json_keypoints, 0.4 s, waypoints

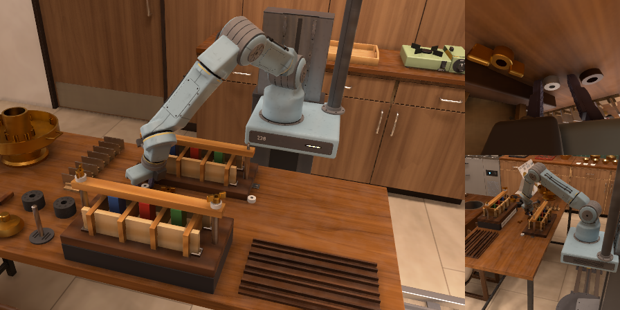R 529 -318 14, -15 -26 -95, 87 -50 0, 36. Base. Camera 1417 124 704, -84 -19 -51, -24 97 5
{"arm": {"points": [547.1, -286.5, 128.9, 505.1, -303.8, 14.4, 553.9, -331.7, 14.4]}, "base": [0.0, 0.0, 0.000]}

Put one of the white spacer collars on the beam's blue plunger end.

{"arm": {"points": [547.6, -287.9, 129.3, 516.4, -310.3, 14.4, 544.4, -326.2, 14.4]}, "base": [0.0, 0.2, 0.000]}
